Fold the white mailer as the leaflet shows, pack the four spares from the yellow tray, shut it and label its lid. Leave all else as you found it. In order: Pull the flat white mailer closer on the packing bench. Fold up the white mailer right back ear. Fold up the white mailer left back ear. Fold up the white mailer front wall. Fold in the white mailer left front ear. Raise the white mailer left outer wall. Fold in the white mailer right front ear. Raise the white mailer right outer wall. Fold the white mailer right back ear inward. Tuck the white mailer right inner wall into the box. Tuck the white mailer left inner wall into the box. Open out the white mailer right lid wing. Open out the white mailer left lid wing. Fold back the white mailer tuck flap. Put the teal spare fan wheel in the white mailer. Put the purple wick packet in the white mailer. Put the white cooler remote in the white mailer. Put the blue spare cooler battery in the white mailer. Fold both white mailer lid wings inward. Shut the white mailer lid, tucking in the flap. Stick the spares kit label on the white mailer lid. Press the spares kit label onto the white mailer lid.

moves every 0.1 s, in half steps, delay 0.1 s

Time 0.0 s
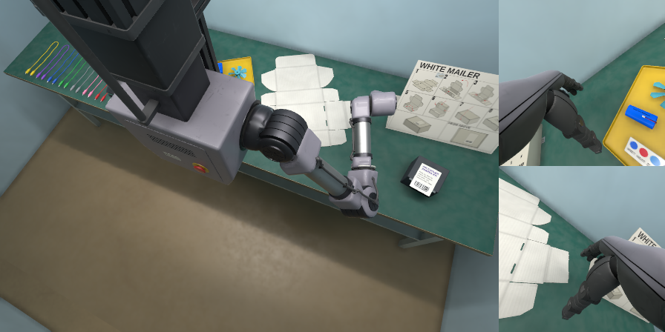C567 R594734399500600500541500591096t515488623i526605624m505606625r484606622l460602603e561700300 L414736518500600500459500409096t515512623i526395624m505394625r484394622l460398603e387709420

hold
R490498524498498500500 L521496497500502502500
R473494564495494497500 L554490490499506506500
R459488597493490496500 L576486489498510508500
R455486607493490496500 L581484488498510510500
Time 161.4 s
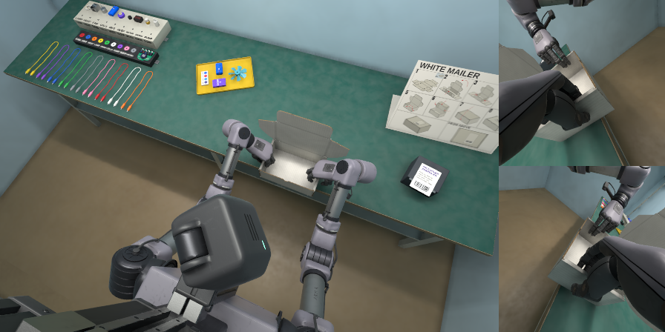C567 R542759337494600503410493542030t515525624i522569625m505569625r489540567l473537560e531734262 L490763361510599496410511542006t515464624i521444625m505444625r488457556l472460551e440733302

R500512498t500504500i500496500m500496500
R500516498m500496500
R500518498t500504500i500496500m500496500
R500514500t500504500i500496500m500496500
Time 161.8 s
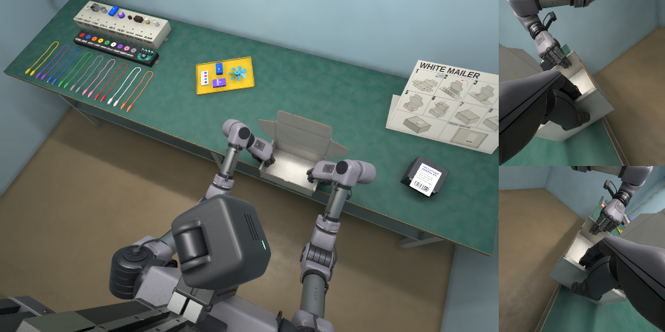C567 R542761337494600503410493542023t515528624i522566625m505565625r489540567l473537560e531734261 L490763361510599496410511542006t515464624i521444625m505444625r488457556l472460551e440733302

Ri500496500m500496500
Rt500504500i500496500m500496500
Rt500504500i500496500m500496500
Ri500496500m500496500
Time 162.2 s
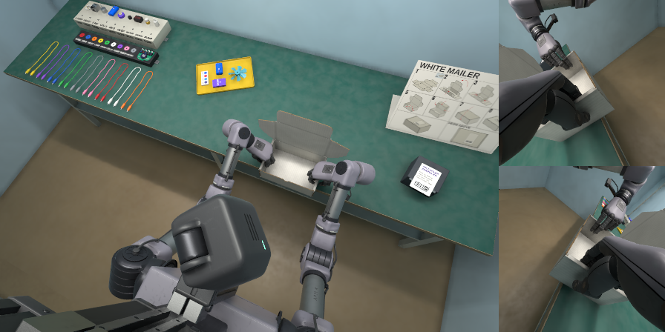C567 R542762337494600503410493542014t515532624i522562625m505561625r489540566l473537560e531735261 L490763361510599496410511542006t515464624i521444625m505444625r488457556l472460551e440733302

Rt500504500i500496500m500501500
Rt500504500i500501500m500501500
Rt500504500i500501500
Rt500502499i500497499m500498499
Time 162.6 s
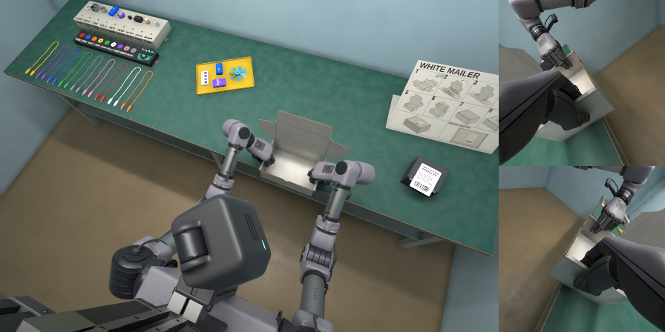C567 R542762337494600503410493542009t515536624i521559626m505560625r489540566l473537560e531735261 L490763361510599496410511542006t515464624i521443625m505444625r488457556l472460551e440733302

Rt501509497i499493498m500495498r500500498l500500498
Rt501515494i499490497m500492497r500500497l500500497
R500502498t501516494 L498504498t502487496i500505498m500506497r500500501l500500501
R500500498m500493497r500500497l500500497 L499504496t502483494i499507497m500508496
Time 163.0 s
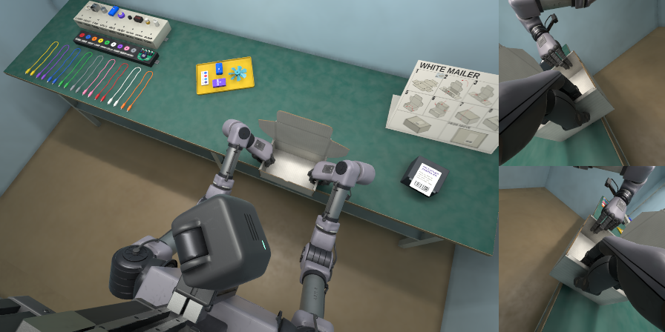C567 R542762337494600503410493542005t515538624i521558625m505558625r489540564l473537558e531735261 L490763361510599496410511542006t515464624i521443625m505444625r488457556l472460551e440733302

R502500502r500500497 L500502500t503482494i499508497l500500499
R504498511i499491497l500500498 L505502507r500500499l500500499
R510498521r500500497l500500498 L510502519
R514498530 L514502528m500508496
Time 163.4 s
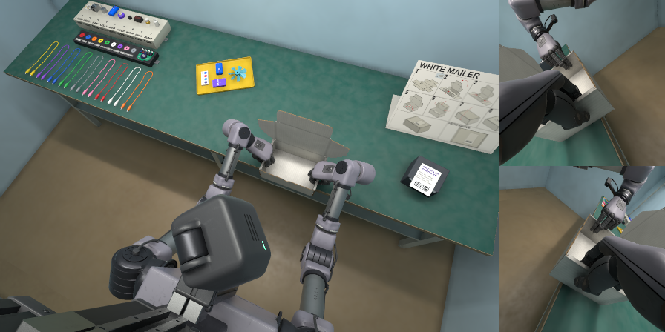C567 R543762338494600503410493542005t515538624i521557625m505558625r489540561l473537555e531734262 L490763361510599496410511542004t515463624i521444625m505444625r488457556l472460551e440732303

R511500525t502515494r500501497l500501498 L511502523
L506502512
hold
Rr500501498l500501499
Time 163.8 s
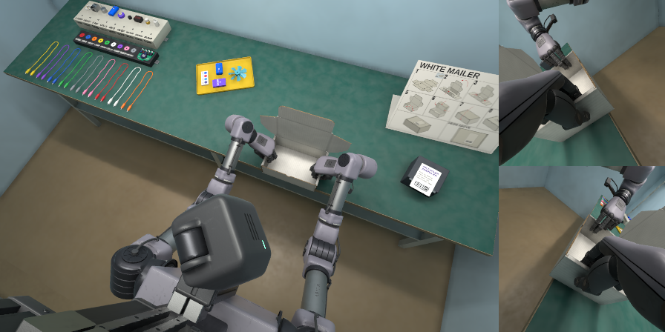C567 R545762343494600503410493542005t515538624i521557625m505558625r488541558l473538553e533730266 L492763366510599496410511542004t515463624i521444625m505444625r488457556l472460551e442728306

hold
R500500500 B502504500
Rt503515494r500501500l500501499 B508513500
B515527500
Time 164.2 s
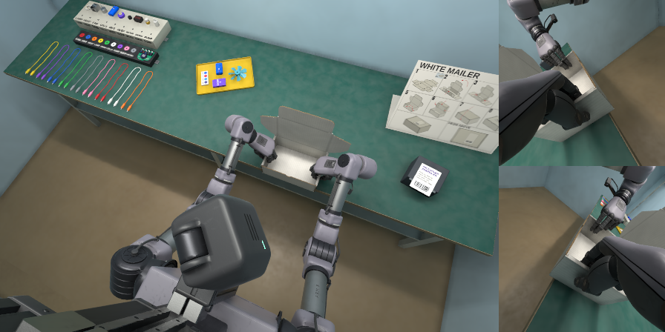C567 R545762342494600503410493543005t515538624i521557625m505558624r488542556l473539552e533730266 L492763366510599496410511542004t515463624i521444625m505444625r488457556l472460551e441728307

B522539500
B527548500
B529552500
B529553500
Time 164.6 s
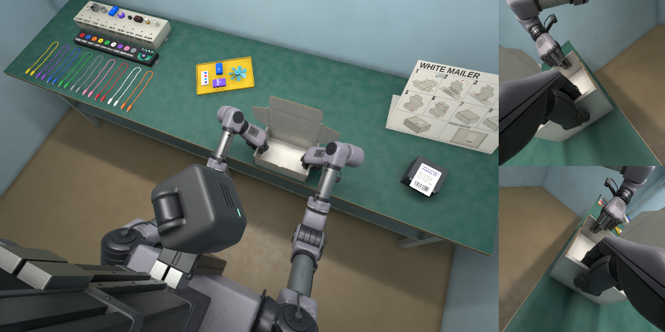C567 R534762356494600503410493542005t515537624i521557625m505557624r488543556l472540551e523730279 L482763379509599496410510542004t515463624i521444625m505444625r488457556l472460551e431728320

B527548500
B523541499
B517530499
B510517500
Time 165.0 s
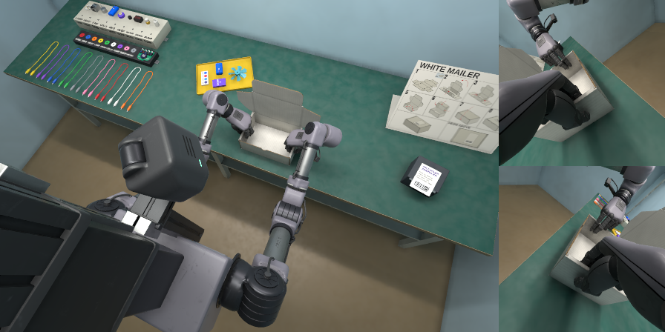C567 R520762375494600503410493542005t515537624i521557625m505557624r488543556l472540551e508730298 L467763399509599496410510542004t515463624i521444625m505444625r488457556l472460551e417728339

hold
hold
hold
hold
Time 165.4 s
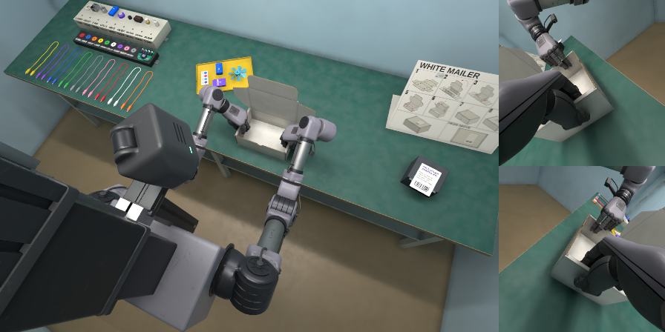C567 R517762379494600503410493542005t515537624i521557625m505558624r488543556l472540551e505730302 L464763402510599496410511542004t515463624i521444625m505444625r488457556l472460551e414728343

hold
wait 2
Rt501509498i500496499m500497499 L500500500500500500500t501490497i500504499m500504498
Rt500501500i500499500m500499500 Lt500499500i500501500m500501500
Rt500499500i500501500m500501500 Lt500501500i500499500m500499500
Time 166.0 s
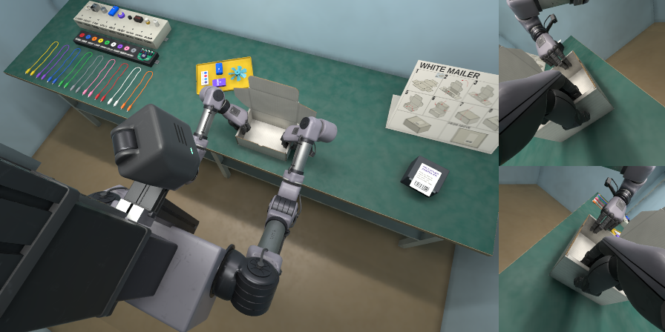C567 R517762379494600503410493543006t515537624i521557625m505558625r488543556l472540551e505730302 L465763402509599496410510542005t515464624i521443625m505444625r488457556l472460551e414728343

hold
Rt500500499i500501499m500501499 Lt500501500i500499500m500499500
Rt500500499i500501500m500501500 Li500499500m500499500
Rt500496500i500505500m500504500 Lt500504500i500495500m500495500
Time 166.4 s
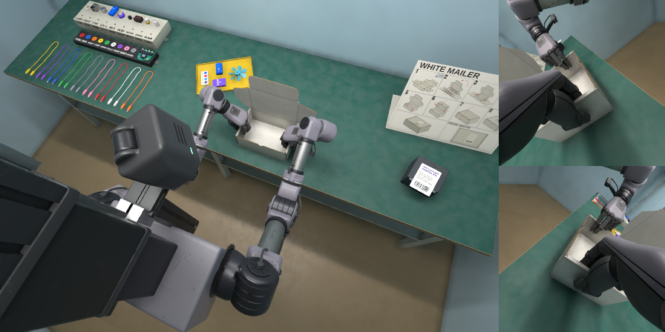C567 R517762379494600503410493543009t515535624i521559625m505559624r488543556l472540551e505730302 L465763402510599496410510542009t515466624i521442626m505442625r488457555l472460551e414728343

Rt500491500i501509500m500508500r500498504l500499504 Lt500509500i501492500m500491500r500503503l500501504
Rt500488500i501511500m500511500r500499505 Lt500511500i501490500m500489500r500502508l501502505
Rt500488500i501512500m500512500r500499505l500499505 Lt500512500i501489500m500489500l501502506
Rt500488501i501511501m500512501r500499505l500499504 Lt500511500i501489500m500489500r500499509l500501504
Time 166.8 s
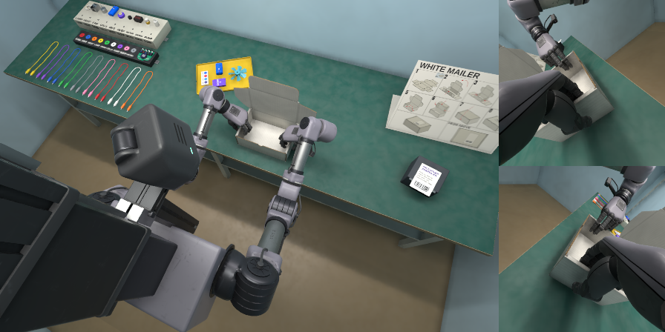C567 R517762379494600503410493543028t515525624i522569625m505569625r488542560l473539555e505730302 L465763402510599496410511542027t515475624i522433626m505432625r489460560l473462555e414728343

Rt500491501i501509500m500509501r500499505l500499504 Lt500509500i501490500m500490500r500500509l500500503
Rr500499504 Lr500500508l500500502
Lr500500507
hold
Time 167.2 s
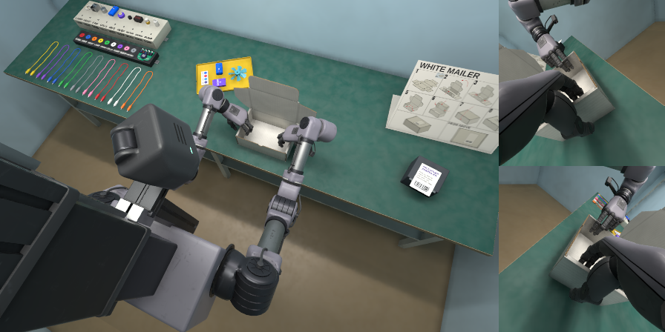C567 R517762379494600503410493543049t515515625i523579625m505579625r489540565l473538559e505730302 L464762402510599496410511542049t515485624i523421626m505421625r489460567l473462559e414728343

hold
Lr500499504
Lr500499503
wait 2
R500498498 L501504496r500499502
R500492498502498502500r500500501 L502496498499500504500
R502476500 L504476501499498504500
R503448505501502504500 L507446504498494502500
